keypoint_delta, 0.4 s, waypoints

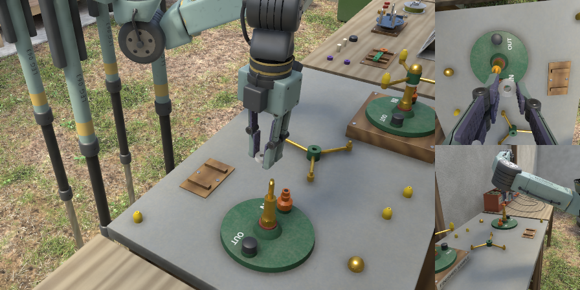R 77 424 576, -1 100 0, -78 -1 62, 25. Base. Camera 612, 0 58 81, 100 0 0

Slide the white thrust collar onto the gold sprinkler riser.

R515504483484500516520501482 B500500500
